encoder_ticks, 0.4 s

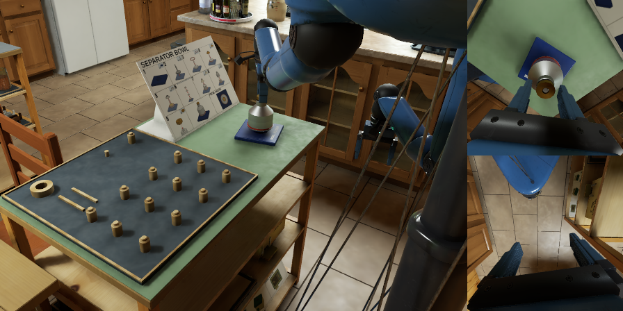R joints 17 -9 115 0 -107 31, 361 -302 879, -2 1 -100, 75 66 -1, 94. L joints -23 54 47 0 -102 -92, 663 -35 1035, -1 0 -100, 90 -43 -1, 52. Torso joints 750. Base. Camera -429 647 1579, 75 -40 -53, -45 -89 2
2244,1951,3353,2049,826,2404,94,1784,2667,2581,2051,893,998,52,750,0,0,2048

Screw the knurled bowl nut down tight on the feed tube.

2244,1950,3354,2049,826,2404,94,1784,2633,2738,2049,825,998,52,750,0,0,2048
